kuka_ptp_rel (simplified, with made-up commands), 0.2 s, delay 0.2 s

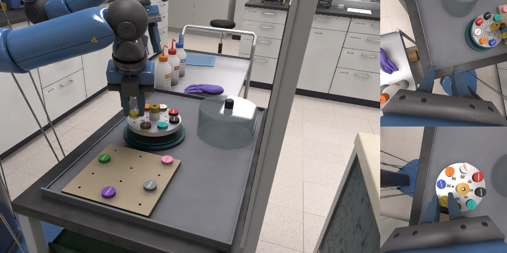R joints -4 5 104 19 -109 93, 450 -125 91, -4 30 -95, 99 11 0, 23. L joints -6 -3 124 11 -104 152, 449 134 158, 27 -22 -94, -62 -78 0, 40. Torso joints 833. Base. Camera 591 -760 417, -1 87 -50, 100 5 6

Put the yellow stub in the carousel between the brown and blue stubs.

R: PTP_REL {A1 0.04, A2 -0.04, A3 0.06, A4 0.02, A5 -0.01, A6 -0.04}
R: GRIP(17.3)
L: PTP_REL {A1 -0.07, A2 -0.03, A3 0.06, A4 -0.04, A5 -0.01, A6 0.05}
